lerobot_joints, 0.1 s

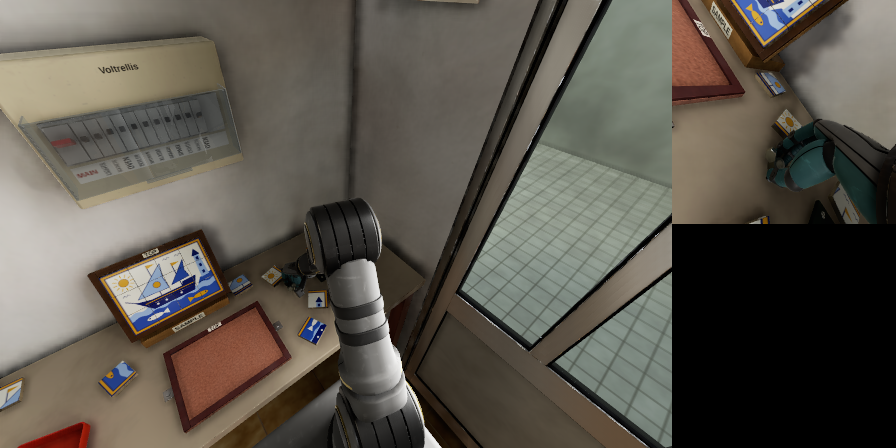R joints 15 30 -4 120 93 23 -123, 481 -69 13, 0 0 -100, 96 30 0, 12, tips 13 27 105, 20 51 105, 5 51 105. Torso joints 540. Base. Camera 8 110 699, 61 -43 -67, -58 -82 0
{"j1.pos": 15.3, "j2.pos": 29.5, "j3.pos": -4.3, "j4.pos": 120.3, "j5.pos": 93.3, "j6.pos": 22.8, "j7.pos": -122.6, "grip.pos": 15, "thumb_x.pos": 12.9, "thumb_y.pos": 26.6, "thumb_z.pos": 104.8, "index_x.pos": 20.4, "index_y.pos": 51.0, "index_z.pos": 105.4, "middle_x.pos": 4.8, "middle_y.pos": 51.2, "middle_z.pos": 105.4, "t1.pos": 539.6, "forward.pos": 0.0, "left.pos": 0.0, "turn_left.pos": 0.0}

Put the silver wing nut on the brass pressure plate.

{"j1.pos": 15.0, "j2.pos": 28.5, "j3.pos": -4.4, "j4.pos": 120.7, "j5.pos": 92.4, "j6.pos": 22.5, "j7.pos": -121.1, "grip.pos": 0, "thumb_x.pos": 13.5, "thumb_y.pos": 37.2, "thumb_z.pos": 102.0, "index_x.pos": 19.8, "index_y.pos": 47.0, "index_z.pos": 104.2, "middle_x.pos": 4.7, "middle_y.pos": 45.7, "middle_z.pos": 103.5, "t1.pos": 539.6, "forward.pos": -0.1, "left.pos": 0.1, "turn_left.pos": 0.0}
